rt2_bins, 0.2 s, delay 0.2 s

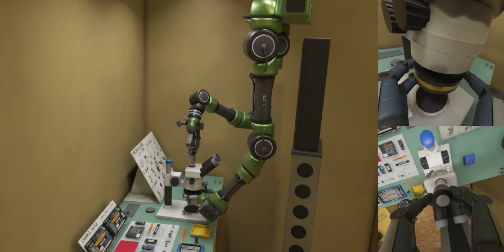R 379 80 1100, 3 -3 -100, -1 -100 3, 28, tips 0 -21 144, 12 23 146, -12 24 146. L 363 77 884, 77 -62 -16, -61 -79 10, 71, tips 0 46 145, 12 -52 146, -12 -32 145. Base. Camera -105 1579 1591, 31 -92 -23, -95 -32 3

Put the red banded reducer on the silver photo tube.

0 128 128 124 128 128 128 229 128 128 128 128 128 128 128 128 128 128 128 128 128 128 128 142 128 128 128 128 128 128 128 128 128 128 128 128
